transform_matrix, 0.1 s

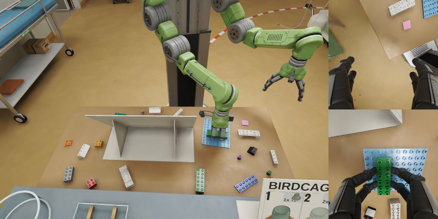R 504 50 37, 0 0 -100, -96 27 0, 25, tips 18 -19 146, 18 22 146, -18 21 146, -18 -20 146. L 397 368 162, 0 0 -100, -59 -80 0, 126, tips 18 74 147, 18 -74 147, -18 -74 147, -18 74 147. Base. Camera 1034 -189 802, -68 0 -73, 8 99 -7
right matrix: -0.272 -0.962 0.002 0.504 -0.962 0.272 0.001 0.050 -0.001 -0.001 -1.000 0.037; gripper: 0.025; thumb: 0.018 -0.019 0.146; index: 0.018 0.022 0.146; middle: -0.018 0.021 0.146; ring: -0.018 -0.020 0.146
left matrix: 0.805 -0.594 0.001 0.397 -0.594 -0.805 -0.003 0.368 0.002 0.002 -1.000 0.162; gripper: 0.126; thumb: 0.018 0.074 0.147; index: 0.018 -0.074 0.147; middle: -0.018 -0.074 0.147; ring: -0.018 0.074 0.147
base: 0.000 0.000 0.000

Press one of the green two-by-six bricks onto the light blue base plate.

right matrix: -0.272 -0.962 0.002 0.506 -0.962 0.272 0.001 0.046 -0.001 -0.001 -1.000 0.036; gripper: 0.010; thumb: 0.018 0.004 0.135; index: 0.018 -0.012 0.130; middle: -0.018 -0.012 0.129; ring: -0.018 0.012 0.130
left matrix: 0.805 -0.594 0.000 0.397 -0.594 -0.805 -0.003 0.368 0.002 0.003 -1.000 0.162
